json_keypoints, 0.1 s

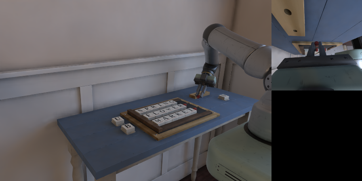R 512 -261 842, -21 67 -72, -95 -30 0, 14. Base. Camera -154 639 1212, 78 -55 -31, -57 -82 1
{"arm": {"points": [537.6, -340.8, 927.5, 528.3, -255.9, 841.5, 496.2, -266.1, 841.5]}, "base": [0.0, 0.0, 0.000]}

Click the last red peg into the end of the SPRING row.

{"arm": {"points": [545.6, -322.3, 955.5, 520.5, -249.2, 863.2, 502.6, -258.1, 863.1]}, "base": [-0.1, 0.1, 0.000]}
